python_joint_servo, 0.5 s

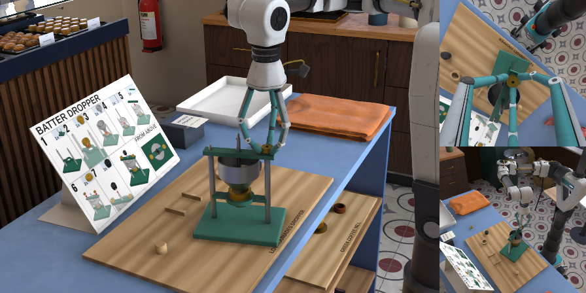R joints 92 29 -90 110 -88 90 154, 399 -5 227, 0 0 -100, -30 95 0, 22, tips 0 -17 199, 15 9 199, -15 9 199. Torso joints 473. Base. Camera -232 905 765, 58 -69 -43, -78 -63 -5
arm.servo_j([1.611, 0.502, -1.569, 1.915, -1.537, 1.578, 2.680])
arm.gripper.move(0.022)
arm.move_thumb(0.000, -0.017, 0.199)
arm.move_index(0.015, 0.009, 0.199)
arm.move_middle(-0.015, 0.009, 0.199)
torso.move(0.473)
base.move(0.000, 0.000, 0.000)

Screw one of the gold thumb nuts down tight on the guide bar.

arm.servo_j([1.607, 0.503, -1.559, 1.917, -1.538, 1.587, 2.284])
arm.gripper.move(0.027)
arm.move_thumb(0.000, -0.020, 0.199)
arm.move_index(0.018, 0.010, 0.199)
arm.move_middle(-0.017, 0.011, 0.199)
